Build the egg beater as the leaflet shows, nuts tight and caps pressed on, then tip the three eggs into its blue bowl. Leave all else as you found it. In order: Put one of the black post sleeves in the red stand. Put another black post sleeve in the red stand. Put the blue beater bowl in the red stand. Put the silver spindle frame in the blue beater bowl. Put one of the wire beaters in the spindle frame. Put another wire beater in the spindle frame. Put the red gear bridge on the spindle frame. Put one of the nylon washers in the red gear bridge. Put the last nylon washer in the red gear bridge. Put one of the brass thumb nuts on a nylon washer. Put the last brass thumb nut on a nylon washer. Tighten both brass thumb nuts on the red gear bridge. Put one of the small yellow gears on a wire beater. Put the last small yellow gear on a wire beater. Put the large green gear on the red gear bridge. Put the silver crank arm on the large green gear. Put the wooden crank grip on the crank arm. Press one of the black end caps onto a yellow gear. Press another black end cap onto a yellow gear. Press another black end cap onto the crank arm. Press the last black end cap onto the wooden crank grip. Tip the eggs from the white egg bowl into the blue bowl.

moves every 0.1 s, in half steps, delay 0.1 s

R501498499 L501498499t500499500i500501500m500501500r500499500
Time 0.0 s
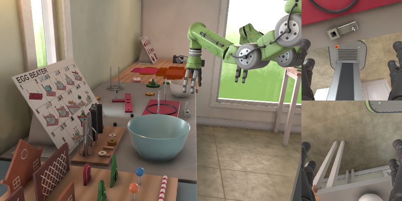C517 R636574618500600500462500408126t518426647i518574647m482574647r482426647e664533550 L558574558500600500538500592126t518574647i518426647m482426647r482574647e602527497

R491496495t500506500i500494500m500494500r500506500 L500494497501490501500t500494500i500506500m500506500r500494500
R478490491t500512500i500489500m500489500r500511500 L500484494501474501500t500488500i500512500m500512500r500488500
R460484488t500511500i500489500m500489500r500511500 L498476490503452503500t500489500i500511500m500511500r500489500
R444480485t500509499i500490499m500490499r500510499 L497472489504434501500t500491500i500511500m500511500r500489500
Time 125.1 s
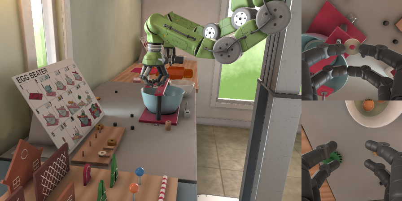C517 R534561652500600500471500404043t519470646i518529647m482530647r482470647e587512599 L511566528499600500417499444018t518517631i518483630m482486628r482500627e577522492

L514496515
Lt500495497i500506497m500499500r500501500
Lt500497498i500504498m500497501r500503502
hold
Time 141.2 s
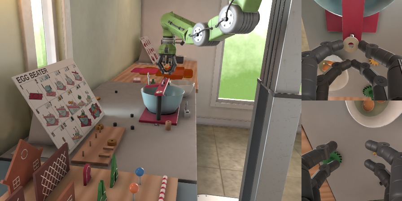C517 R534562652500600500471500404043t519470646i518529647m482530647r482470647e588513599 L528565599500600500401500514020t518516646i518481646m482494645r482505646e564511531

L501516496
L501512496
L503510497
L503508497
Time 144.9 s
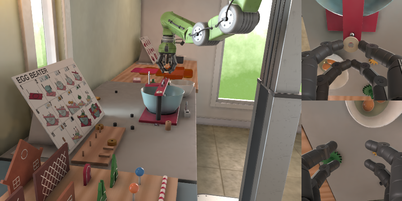C517 R534561652500600500471500404043t519470646i518529647m482530647r482470647e588513599 L528563599500600500401500514020t518516646i518481646m482494645r482505646e564511531

L500516494
L500532492
L501532490
L501520496
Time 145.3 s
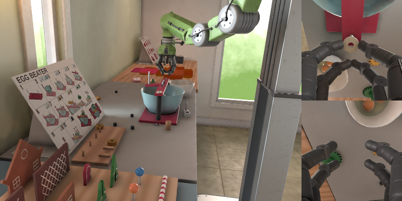C517 R534562652500600500471500404043t519470646i518529647m482530647r482470647e587513599 L527567598500600500401500514020t518516646i518481646m482494645r482505646e564512531

L501512496
L503508497
L501506499
L501506499
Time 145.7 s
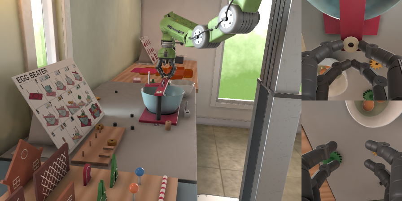C517 R534562652500600500471500404043t519470646i518529647m482530647r482470647e588513599 L527570598500600500401500514020t518516646i518481646m482494645r482505646e564513530

hold
hold
Lt500490496i500512497
L501496499
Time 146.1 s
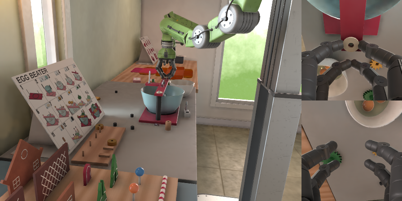C517 R534561652500600500471500404043t519470646i518529647m482530647r482470647e587513599 L527570598500600500401500514020t518516646i518481646m482494645r482505646e564513531

L503480500
L504466501
L506460503
L504470501
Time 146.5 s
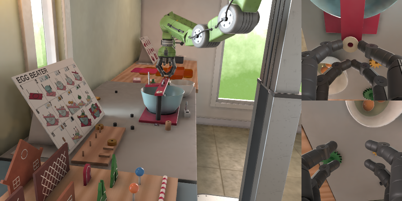C517 R534562653500600500471500404043t519470646i518529647m482530647r482470647e587513599 L527567599500600500401500514020t518515645i518480647m482494645r482505646e564512531

L503484500
hold
L501498499t500492497i500514495
hold
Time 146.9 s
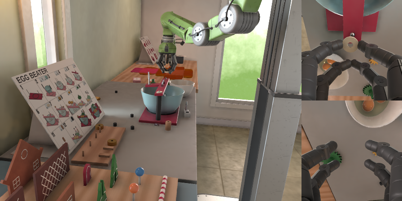C517 R534561652500600500471500404043t519470646i518529647m482530647r482470647e588513599 L528563599500600500401500514020t518515645i518480647m482494645r482505646e564511532

L501502496
L500510492
L498516490
L498522490
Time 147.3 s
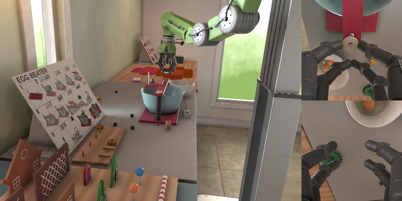C517 R534562653500600500471500404043t519470646i518529647m482530647r482470647e587513599 L527564599500600500401500514020t518515646i518480647m482494645r482505646e564511531

L500522492
L500518494
L500512497
L501510499
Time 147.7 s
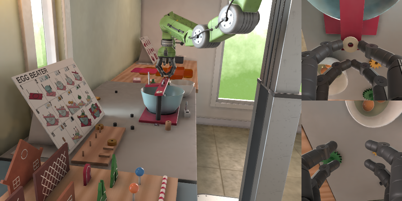C517 R534562652500600500471500404043t519470646i518529647m482530647r482470647e587513599 L527569598500600500401500514020t518515646i518480647m482494645r482505646e564513530

L503508497
L503506497
hold
hold
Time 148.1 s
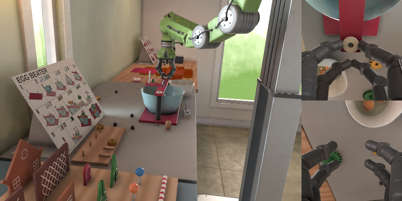C517 R534561652500600500471500404043t519470646i518529647m482530647r482470647e587513599 L527570598500600500401500514020t518516646i518481646m482494645r482505646e564514530

hold
hold
L503488500
L504472501
L504460504
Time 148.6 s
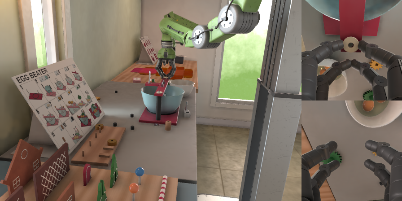C517 R534562652500600500471500404043t519470646i518529647m482530647r482470647e587513599 L527570598500600500401500514020t518516646i518481646m482494645r482505646e564513530

L506464505
L506478503
L504490501
hold
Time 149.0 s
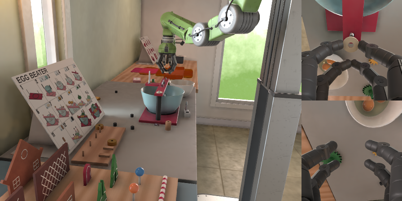C517 R534562652500600500471500404043t519470646i518529647m482530647r482470647e588513599 L528563599500600500401500514020t518516646i518481646m482494645r482505646e564511531

L501498499
L501500496
L500506494
L500512492
